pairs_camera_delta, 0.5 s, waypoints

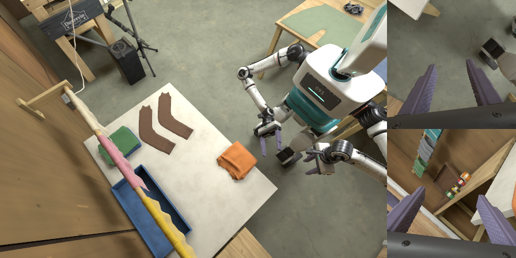R 422 121 1073, -13 83 -55, -52 41 75, 90. L 562 186 972, 4 42 91, 8 -91 41, 52. Base. Camera 1152, -4 -42 -91

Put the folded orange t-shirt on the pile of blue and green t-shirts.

R: position x=-38 y=-19 z=+77 rotation rx=-3.0 ry=+31.6 rz=+11.1 | L: position x=+1 y=-1 z=+0 | base forward=+1 left=+0 turn_left=+0.0
